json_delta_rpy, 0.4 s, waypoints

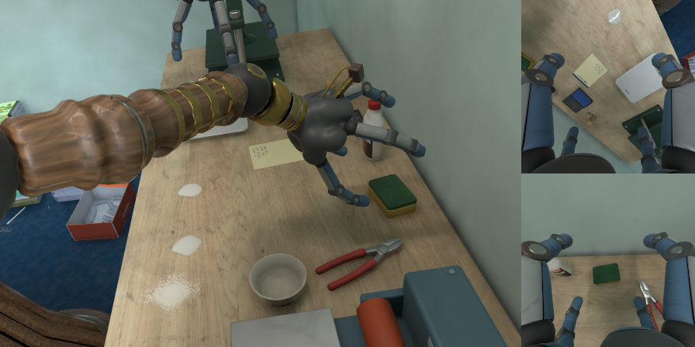R 953 -31 1006, 77 13 -62, -42 -64 -65, 169, tips 0 -95 180, 94 0 180, 0 94 180, -94 0 180. L 706 290 1125, 3 -2 -100, -99 -12 -3, 195, tips 0 110 179, 110 0 179, 0 -110 179, -110 0 179. Camera 746 -659 1480, -1 79 -61, 99 -9 -12

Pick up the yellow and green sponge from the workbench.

{"right": {"position": {"x": 29.8, "y": 28.1, "z": -19.1}, "rotation": {"roll": -7.9, "pitch": -5.5, "yaw": 6.7}, "grip": 0.88, "thumb": {"thumb_x": 0.0, "thumb_y": -1.3, "thumb_z": -0.9}, "index": {"index_x": 1.4, "index_y": 0.0, "index_z": -0.6}, "middle": {"middle_x": 0.0, "middle_y": 1.5, "middle_z": -0.6}, "ring": {"ring_x": -1.5, "ring_y": 0.0, "ring_z": -0.6}}, "left": {"position": {"x": 0.0, "y": -0.5, "z": 0.1}}}
